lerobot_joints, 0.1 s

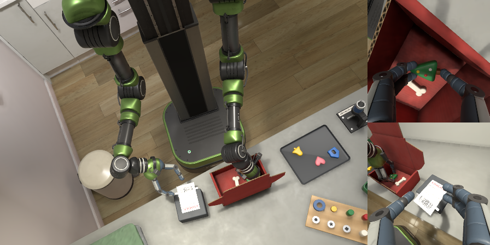R joints 20 -2 101 65 -106 26, 527 -181 994, 65 50 -57, 61 -79 0, 56, tips 0 -37 145, 12 36 146, -12 36 146. L joints -19 10 79 -34 -66 -119, 560 119 850, 0 1 -100, 83 56 0, 44, tips 0 31 145, 12 -31 147, -12 -30 147. Torso joints 742. Base. Camera 905 1 2394, -41 -5 -91, 28 94 -17
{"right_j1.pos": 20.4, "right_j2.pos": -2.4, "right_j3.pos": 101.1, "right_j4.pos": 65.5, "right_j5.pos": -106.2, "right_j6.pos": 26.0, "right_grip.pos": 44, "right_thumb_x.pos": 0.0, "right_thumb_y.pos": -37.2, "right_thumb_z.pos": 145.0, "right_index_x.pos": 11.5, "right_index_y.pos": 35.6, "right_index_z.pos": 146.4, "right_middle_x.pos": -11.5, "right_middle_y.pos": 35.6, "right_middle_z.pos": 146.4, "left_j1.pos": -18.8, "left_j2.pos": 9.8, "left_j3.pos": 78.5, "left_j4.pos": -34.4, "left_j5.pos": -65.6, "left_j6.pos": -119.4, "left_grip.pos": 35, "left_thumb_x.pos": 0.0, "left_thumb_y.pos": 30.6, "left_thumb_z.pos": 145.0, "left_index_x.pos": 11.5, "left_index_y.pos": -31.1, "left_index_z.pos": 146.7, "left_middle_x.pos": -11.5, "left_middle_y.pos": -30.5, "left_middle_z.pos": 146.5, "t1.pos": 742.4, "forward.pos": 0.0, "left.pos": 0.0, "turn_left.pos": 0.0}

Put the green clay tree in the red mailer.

{"right_j1.pos": 20.5, "right_j2.pos": -2.4, "right_j3.pos": 101.1, "right_j4.pos": 65.5, "right_j5.pos": -106.2, "right_j6.pos": 25.9, "right_grip.pos": 44, "right_thumb_x.pos": 0.0, "right_thumb_y.pos": -36.9, "right_thumb_z.pos": 145.0, "right_index_x.pos": 11.5, "right_index_y.pos": 36.1, "right_index_z.pos": 146.4, "right_middle_x.pos": -11.5, "right_middle_y.pos": 36.1, "right_middle_z.pos": 146.4, "left_j1.pos": -18.7, "left_j2.pos": 10.0, "left_j3.pos": 76.6, "left_j4.pos": -34.9, "left_j5.pos": -64.0, "left_j6.pos": -118.2, "left_grip.pos": 23, "left_thumb_x.pos": 0.0, "left_thumb_y.pos": 22.4, "left_thumb_z.pos": 143.5, "left_index_x.pos": 11.5, "left_index_y.pos": -25.5, "left_index_z.pos": 145.5, "left_middle_x.pos": -11.5, "left_middle_y.pos": -23.4, "left_middle_z.pos": 145.4, "t1.pos": 742.4, "forward.pos": 0.0, "left.pos": 0.1, "turn_left.pos": 0.0}
